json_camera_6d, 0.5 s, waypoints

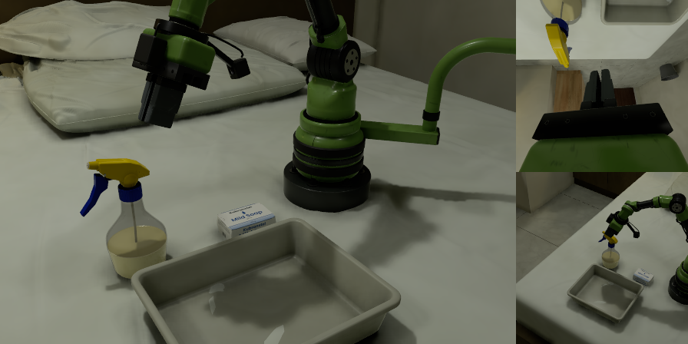R -132 -74 649, -31 94 12, 70 31 -64, 4. Camera 988, -1 -90 -44
{"arm": {"position": [-0.132, -0.074, 0.649], "rotation": [0.639, 0.113, 0.761, 0.704, 0.313, -0.638], "gripper": 0.004}}

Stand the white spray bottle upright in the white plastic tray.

{"arm": {"position": [-0.156, -0.075, 0.709], "rotation": [0.734, 0.165, 0.659, 0.577, 0.361, -0.733], "gripper": 0.094}}
